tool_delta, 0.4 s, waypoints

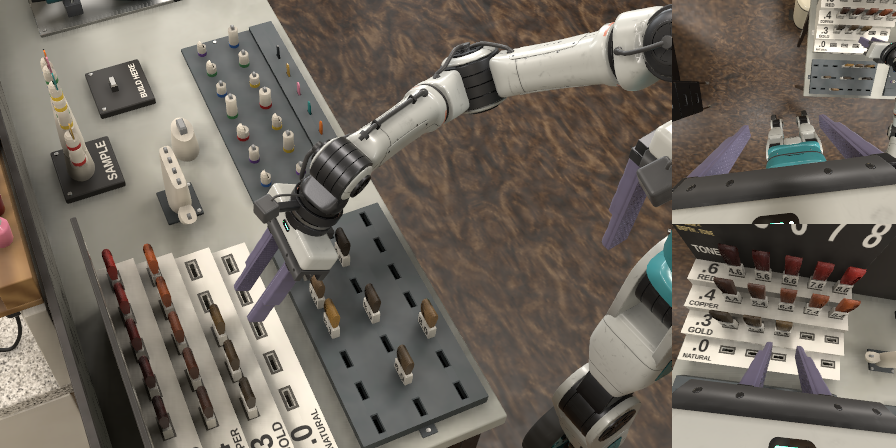R -105 1103 673, -47 86 -20, -40 -1 92, 43. L 305 694 437, 0 100 0, -56 0 83, 128. Camera 1991, 1 81 59, 100 -1 0

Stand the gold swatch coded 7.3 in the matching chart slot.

R439547453500499500500 L500500500500500500500
